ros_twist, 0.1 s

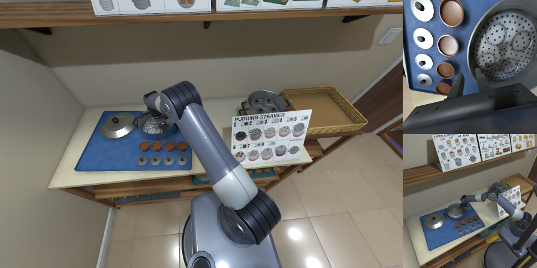R 573 320 892, 0 0 -100, 91 42 0, 29. Base. Head -6 54. Camera 14 148 1592, 58 -6 -81, -10 -99 0

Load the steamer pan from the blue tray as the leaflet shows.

twist: {linear: {x: 0.000, y: 0.000, z: -0.091}, angular: {x: 0.00, y: 0.00, z: 0.00}}
gripper: {position: 0.029}
cmd_vel: {linear: {x: 0.000, y: 0.000}, angular: {z: 0.00}}
head: {pan: 0.00, tilt: 0.00}
